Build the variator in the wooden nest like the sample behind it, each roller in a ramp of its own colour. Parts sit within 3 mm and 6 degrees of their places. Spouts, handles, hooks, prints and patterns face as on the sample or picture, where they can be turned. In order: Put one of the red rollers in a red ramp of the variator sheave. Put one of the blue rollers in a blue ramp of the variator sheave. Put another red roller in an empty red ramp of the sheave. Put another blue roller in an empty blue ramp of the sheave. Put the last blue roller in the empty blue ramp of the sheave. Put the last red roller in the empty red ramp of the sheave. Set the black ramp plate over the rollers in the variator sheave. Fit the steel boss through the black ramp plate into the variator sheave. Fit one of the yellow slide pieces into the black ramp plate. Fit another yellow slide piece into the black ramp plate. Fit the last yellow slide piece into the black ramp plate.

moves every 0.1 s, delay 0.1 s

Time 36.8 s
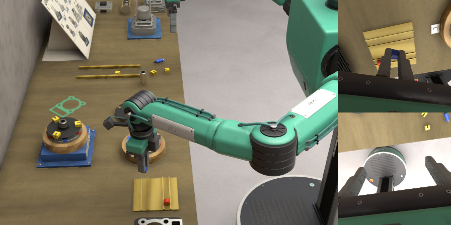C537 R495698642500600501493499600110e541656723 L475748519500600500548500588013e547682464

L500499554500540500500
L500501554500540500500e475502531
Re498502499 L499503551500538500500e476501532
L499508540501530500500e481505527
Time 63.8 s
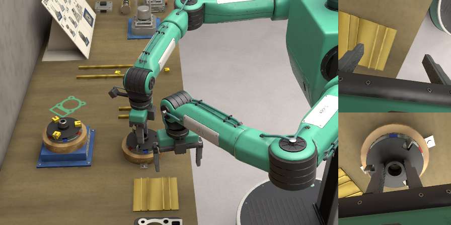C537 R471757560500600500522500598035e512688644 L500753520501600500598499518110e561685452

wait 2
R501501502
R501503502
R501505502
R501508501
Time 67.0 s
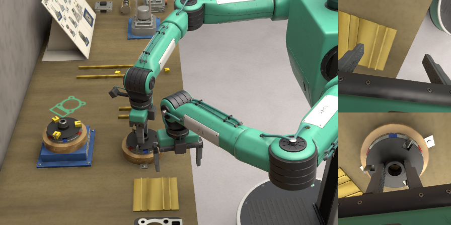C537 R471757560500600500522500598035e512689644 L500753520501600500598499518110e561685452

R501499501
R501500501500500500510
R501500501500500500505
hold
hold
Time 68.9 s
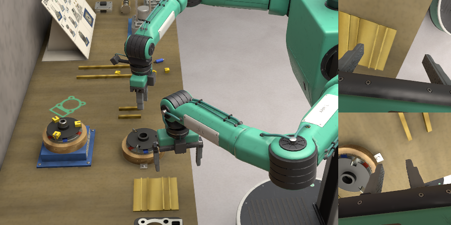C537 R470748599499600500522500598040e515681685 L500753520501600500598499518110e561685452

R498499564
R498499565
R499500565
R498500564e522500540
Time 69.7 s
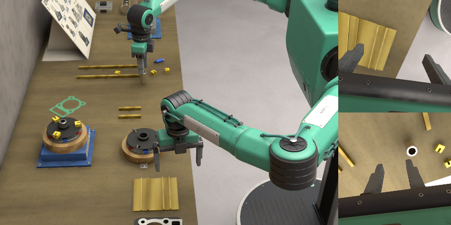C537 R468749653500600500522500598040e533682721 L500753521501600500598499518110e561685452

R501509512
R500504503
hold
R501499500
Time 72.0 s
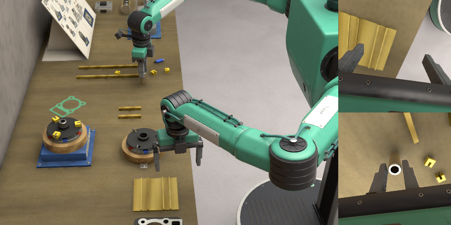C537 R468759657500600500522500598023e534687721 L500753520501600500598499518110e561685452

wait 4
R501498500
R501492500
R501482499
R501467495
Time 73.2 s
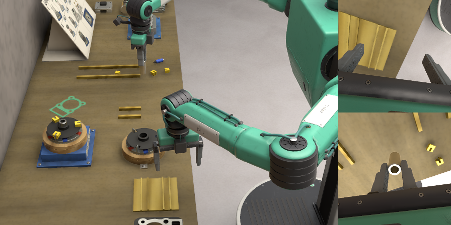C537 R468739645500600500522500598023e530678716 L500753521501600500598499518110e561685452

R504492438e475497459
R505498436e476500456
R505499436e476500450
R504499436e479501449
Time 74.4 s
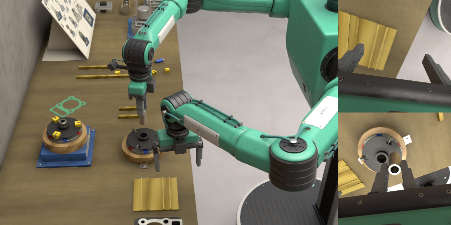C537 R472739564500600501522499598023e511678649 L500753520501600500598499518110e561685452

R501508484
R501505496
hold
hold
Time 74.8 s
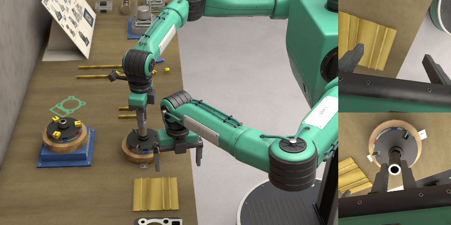C537 R472742560500600500522500598023e512680644 L500753520501600500598499518110e561685452

hold
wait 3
R501498502
hold
R501499502
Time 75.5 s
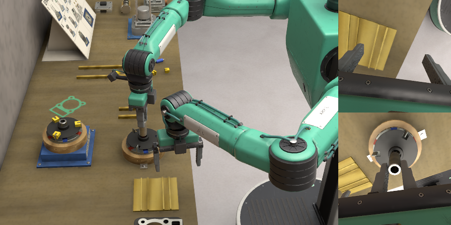C537 R472742560500600500522500598023e512680644 L500753520501600500598499518110e561685452

hold
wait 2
R501500502
R501502503
R502503502
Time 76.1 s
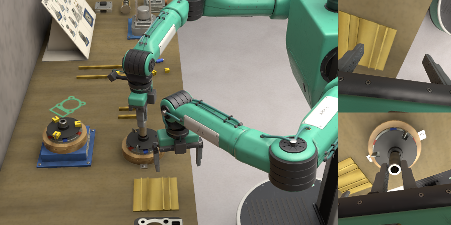C537 R472743560500600500522500598023e512680645 L500753520501600500598499518110e561685452

R502504501
R501504501
R501505501
R501505501
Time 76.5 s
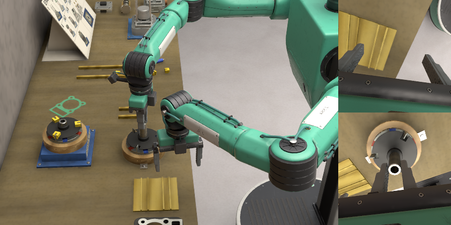C537 R472745560500600500522500598023e512682645 L500753520501600500598499518110e561685452

R501504501
R501503501
R502504501
R501504502
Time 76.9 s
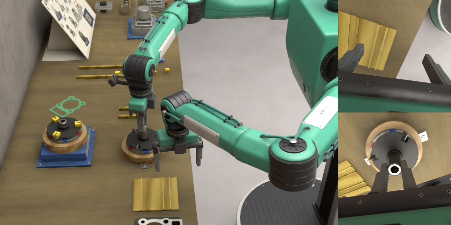C537 R472747560500600500522500598023e511683645 L500753520501600500598499518110e561685452

R501504502
R501504501
R501504501
R501505501
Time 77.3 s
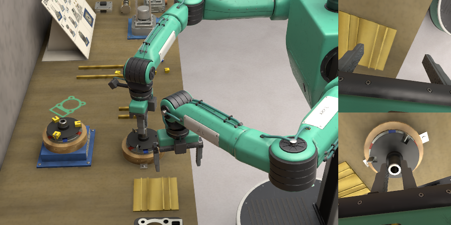C537 R472749560500600500522500598023e511684645 L500753520501600500598499518110e561685452

R501499501
hold
hold
hold
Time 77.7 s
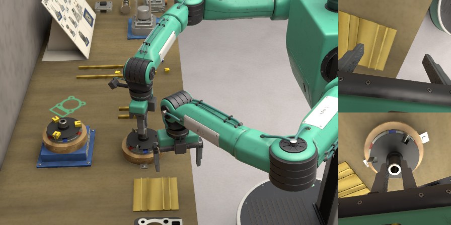C537 R472749560500600500522500598023e511684645 L499753520501600500598499518110e561685452

hold
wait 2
R501501501
R501503501
R502506501
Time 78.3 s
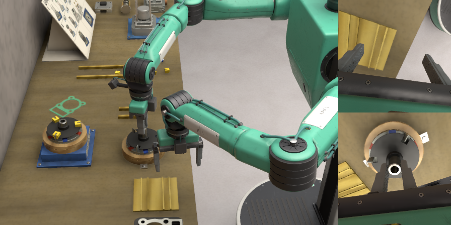C537 R472749560500600500522500598023e511684645 L500753520501600500598499518110e561685452

R501508501
R501511501
R501499501
hold
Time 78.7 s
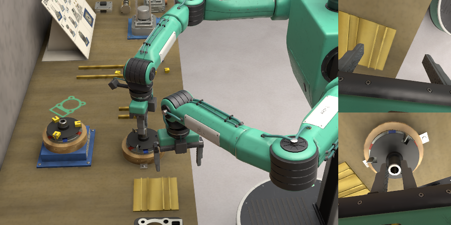C537 R472750560500600501522500598023e511685644 L500753520501600500598499518110e561685452

hold
hold
hold
hold
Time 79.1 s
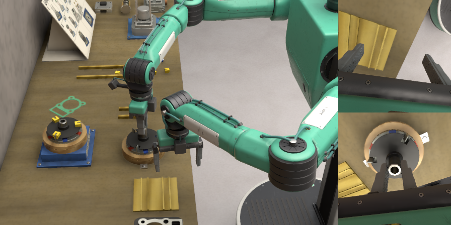C537 R472750560500600500522500598023e511685645 L500753520501600500598499518110e561685452

hold
R501494501 Le498497501
R502490501
R502486501
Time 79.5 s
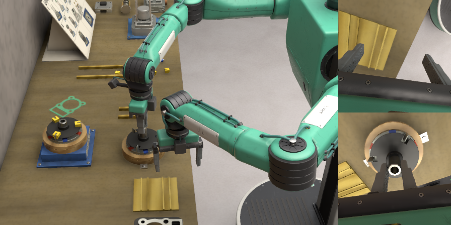C537 R472747560500600500522500598023e511682645 L499753520501600500598499518110e561684452

R501486501
R500485501
R501488501
R501492501
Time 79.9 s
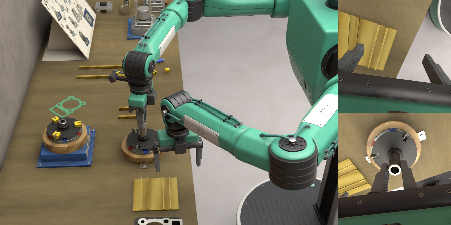C537 R472743560500600500522500598023e511680645 L500753520501600500598499518110e561684452

hold
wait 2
R502499501
R502501501
R502502501
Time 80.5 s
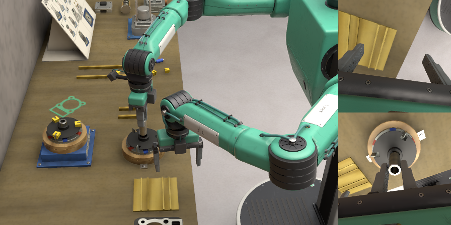C537 R472742560500600500522500598023e511680645 L500753520501600500598499518110e561684452

R502503501
R501504501
R501504501
R501504501
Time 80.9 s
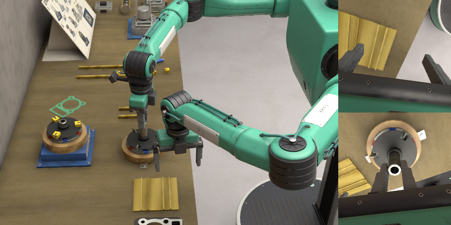C537 R472744560500600500522500598023e511681645 L500753520501600500598499518110e561684452

R502504501
R501505501
R501505501
R501504501
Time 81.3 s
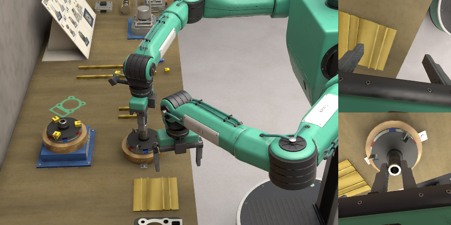C537 R472747560500600500522500598023e511683645 L500753520501600500598499518110e561684452

R501503501
R501504501
R501504501
R501504501
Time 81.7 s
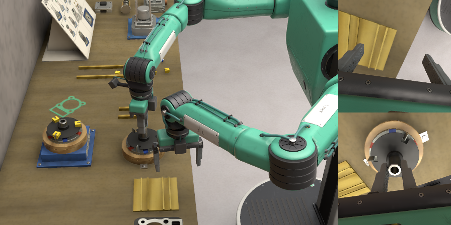C537 R472749560500600500522500598023e511684645 L500753520501600500598499518110e561684452

R501504501
R501506501
R501499501
hold
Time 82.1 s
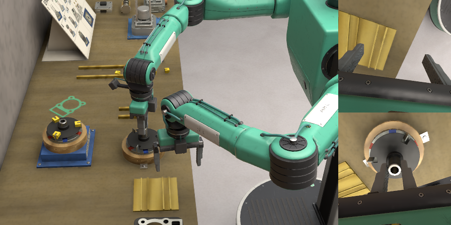C537 R472750560500600500522500598023e511685644 L500753520501600500598499518110e561684452

hold
hold
hold
hold
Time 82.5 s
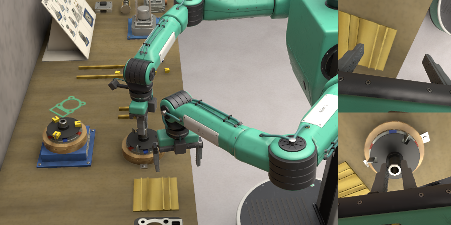C537 R472750560500600500522500598023e511685645 L500753520501600500598499518110e561684452

R502499502
R502502502
R502504502
R502507502
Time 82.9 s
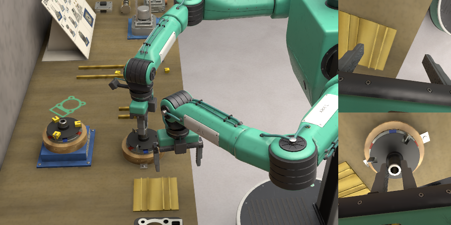C537 R472750560499600500522500598023e511685645 L500753520501600500598499518110e561684452

R502509502
R502510502
R502506502
R502504502
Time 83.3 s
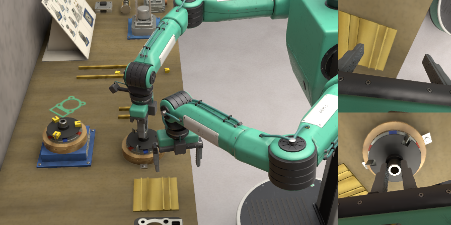C537 R472754560500600500522500598023e511687645 L499753520501600500598499518110e561684452

R502504502
R502505502
R502506502
R502507502
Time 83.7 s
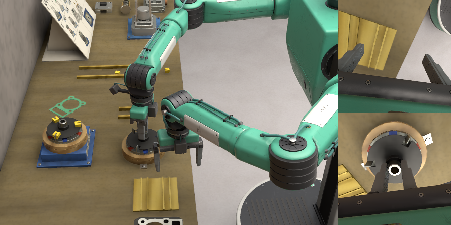C537 R472754560499600500522500598023e511688645 L500753520501600500598499518110e561684452

hold
R501499501
hold
R501499502
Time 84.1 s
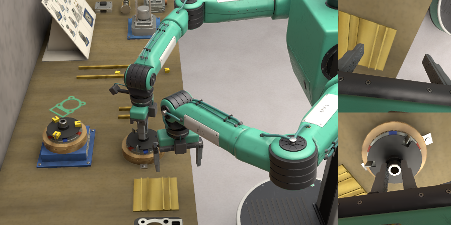C537 R472754560500600500522500598023e512688644 L499753520501600500598499518110e561684452

hold
hold
hold
R502500502500500500510
R502499502500500500505
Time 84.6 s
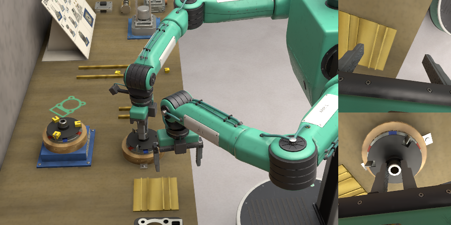C537 R472754560500600500522500598031e511688645 L500753520501600500598499518110e561684452

hold
hold
hold
hold
R501496501
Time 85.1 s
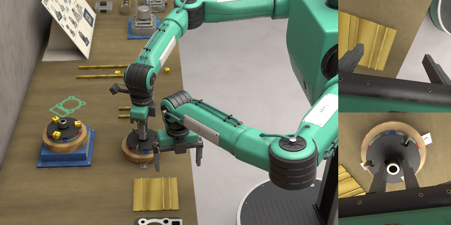C537 R472754560500600500522500598028e511688645 L500753520501600500598499518110e561684452

R501489501
R501481505500499500500
R503474514500498500500
R505475529500497500500
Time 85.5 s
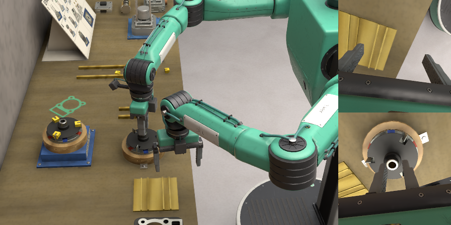C537 R472748562500600500520500598028e511684648 L500753520501600500598499518110e561684452

R507482547500496500500e498489546
R509490560500495500503e501491558
R511496565500494500500e505495562
R512500566500494499500e509500561
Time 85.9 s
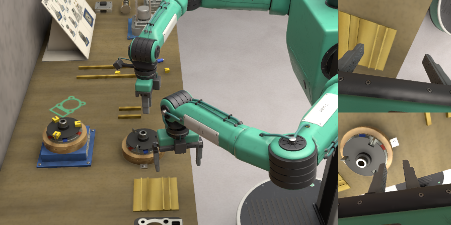C537 R476743586499600500513500599031e512680672 L500753520501600500598499518110e561684452

R511500566500494499500e513499559
R511500565500494500500
R511499565500493500500
R510499566500493499500
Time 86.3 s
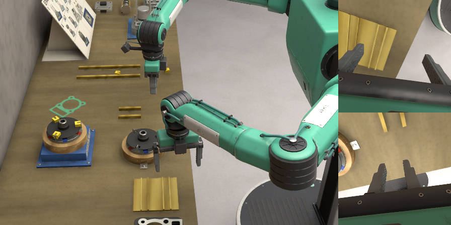C537 R480743614499600500504500600031e520680699 L500753520501600500598499518110e561685452

R510500566500494499500e528500552
R510500566501494500500
R511499564501494500500
R511500565500494500500
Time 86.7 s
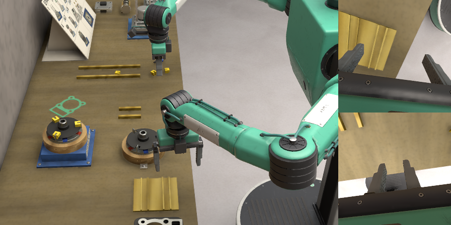C537 R485743642500600500494500600031e534680721 L500753520501600500598499518110e561685452

R510500565500494500500e539500541
R510504563500494500500
R510512559501494500500
R508525548501495499500
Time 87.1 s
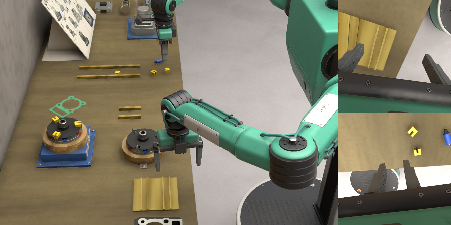C537 R489745669500600500485500599031e552682738 L500753521501600500598499518110e561685452

R505537533
R503539517500499500500
R502529507
R502516502e497501498
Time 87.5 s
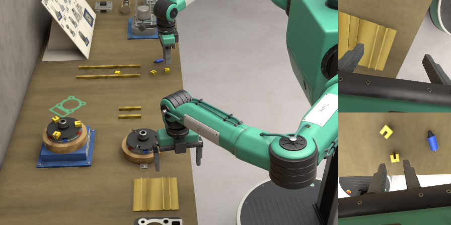C537 R490761679500600500482500598031e557688742 L499753521501600500598499518110e561685452

R501505500e497498498
hold
R501499499
hold
hold
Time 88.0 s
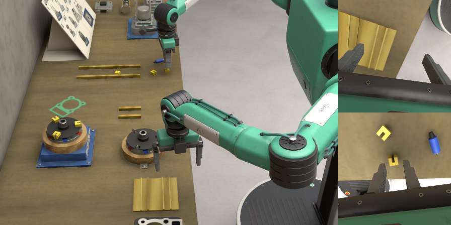C537 R490762679500600500482500598031e557687742 L500753521501600500598499518110e561684452

hold
R501499498
hold
hold
hold
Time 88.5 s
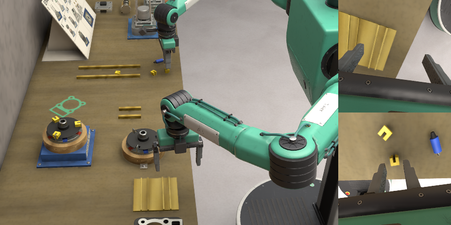C537 R490762678500600500482500598031e557687742 L500753521501600500598499518110e561684452

R500506500
R500513499500499500500
R500514499
R500510500500500500491
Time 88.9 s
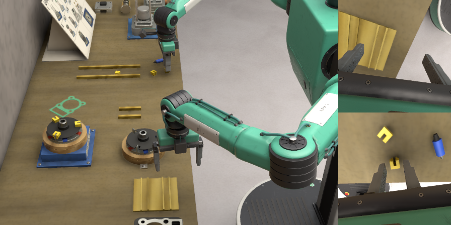C537 R490767678500600500481500598031e556689741 L500753521501600500598499518110e561684452

R501505500
hold
R501499500
R501499500500500500489
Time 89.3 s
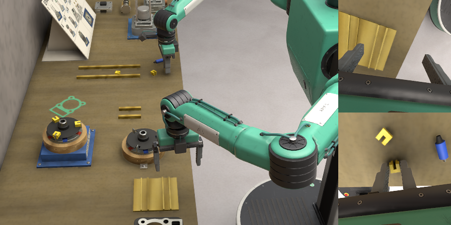C537 R490768678500600500482500598022e556689741 L500753521501600500598499518110e561684452

hold
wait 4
R501498500
R501492500
R500483499
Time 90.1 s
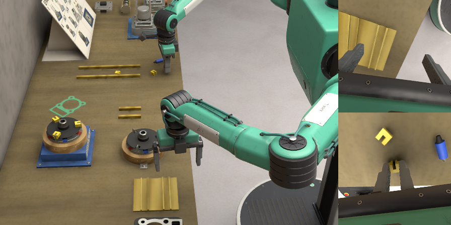C537 R490767678501600500482500598017e556689741 L500753521501600500598499518110e561684452

R500469497
R500456494501502500500
R497449483501505500500e491483493
R494452471500508500500e480483486
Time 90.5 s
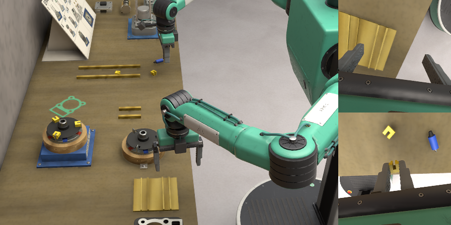C537 R489750675500600500485500599017e555684740 L500753521501600500598499518110e561685452

R491466457500511500500e469488476
R489482446500515500500e460492466
R488494440500517500500e458496461
R487497438500517500500e459497457
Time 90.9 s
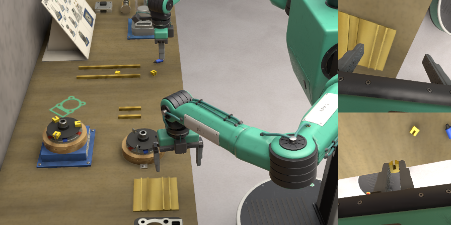C537 R484741653500600500506500600017e540680728 L499753520501600500598499518110e561684452

R488499438500517500500e460498452
R488499438500517500500e464499451
R487499438500518501500e467499448
R487500439500518501500
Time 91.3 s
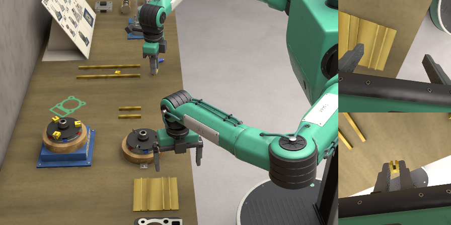C537 R478741626501600501532499595017e524678707 L500753520501600500598499518110e561684452

R487499439499517500500
R487499438499517500500
R487499438500517501500e481502439
R487500439500517501500e485501437
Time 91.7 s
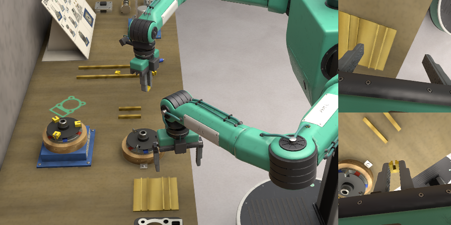C537 R472741599501600501555499583017e514679682 L500753520501600500598499518110e561684452

R487501439500518501500e490501436
R487506441500517501500e494506435
R489515451499514501500e498512446
R492524464499510501500
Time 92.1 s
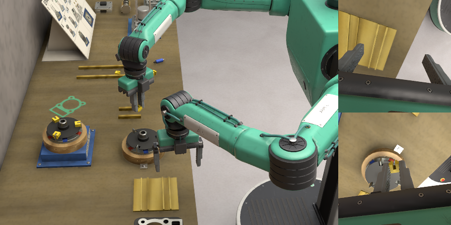C537 R466744574501600501574499567017e511681656 L500753520501600500598499518110e561684452

R496524482499506501500
R499518495
R500509501
R500502502500500500500
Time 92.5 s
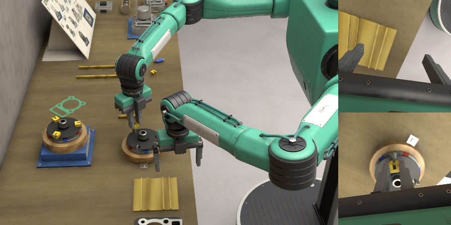C537 R465752568500600500577500563017e511686650 L500753520501600500598499518110e561684452

hold
R501499501
hold
hold
R501499503
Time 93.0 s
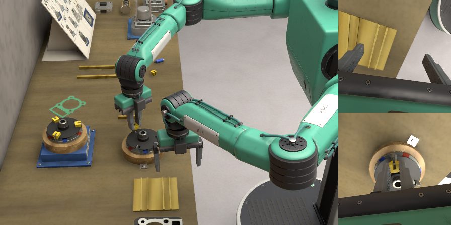C537 R465752568500600500577500563017e511686649 L500753520501600500598499518110e561684452

hold
R501499503
hold
hold
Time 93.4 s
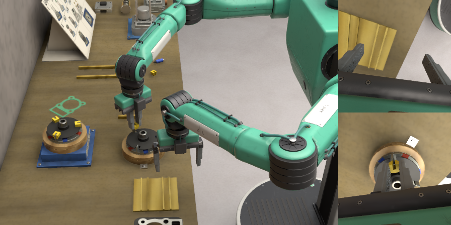C537 R465752569500600500577500563017e511686650 L500753520501600500598499518110e561684452

hold
R501499500
R500500499500498500500
R500501499
R500503500
